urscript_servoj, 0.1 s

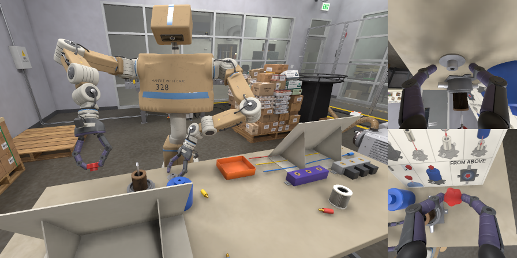R joints 109 27 -124 88 -41 -3 -129, 565 -198 222, 48 21 -85, 24 -97 -10, 29, tips 0 -22 145, 0 23 145. L joints 56 23 -107 105 -20 -47 -4, 333 16 20, 38 -46 -80, 77 64 0, 66, tips 0 42 147, 0 -40 147. Torso joints 621. Base. Camera 1030 152 540, -93 -5 -37, -5 100 0
servoj([1.9004, 0.4718, -2.1591, 1.5388, -0.7118, -0.0457, -2.2511]) # right
rq_move(196) # right
set_thumb([0.000, -0.022, 0.145]) # right
set_index([0.000, 0.023, 0.145]) # right
servoj([0.9838, 0.3927, -1.8594, 1.8377, -0.3442, -0.8158, -0.0715]) # left
rq_move(122) # left
set_thumb([0.000, 0.042, 0.147]) # left
set_index([0.000, -0.040, 0.147]) # left
set_torso([0.621])
set_base([0.000, 0.000, 0.0000])

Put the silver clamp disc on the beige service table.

rq_move(226) # right
set_thumb([0.000, 0.013, 0.125]) # right
set_index([0.000, -0.027, 0.110]) # right
rq_move(100) # left
set_thumb([0.000, 0.047, 0.146]) # left
set_index([0.000, -0.046, 0.147]) # left
